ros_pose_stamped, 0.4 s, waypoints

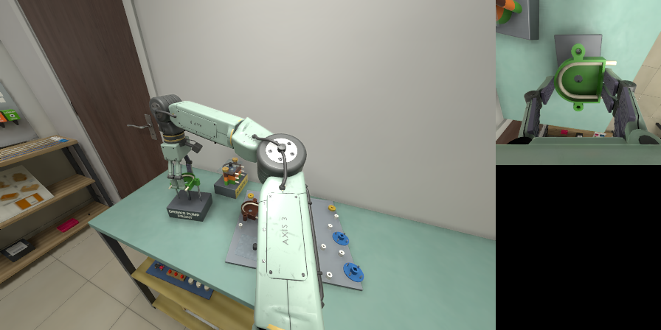R 609 432 964, 0 0 -100, -98 -21 0, 73. Base. Camera 240 34 1315, 79 32 -52, 37 -93 0
pose: {position: {x: 0.6093, y: 0.4320, z: 0.9637}, orientation: {x: -0.776, y: 0.630, z: 0.000, w: 0.001}}
gripper: {position: 0.0731}
base: {forward: 0.0000, left: 0.0000, turn_left: 0.000}

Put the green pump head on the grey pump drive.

pose: {position: {x: 0.6104, y: 0.4317, z: 0.9062}, orientation: {x: -0.777, y: 0.630, z: -0.001, w: 0.001}}
gripper: {position: 0.0635}
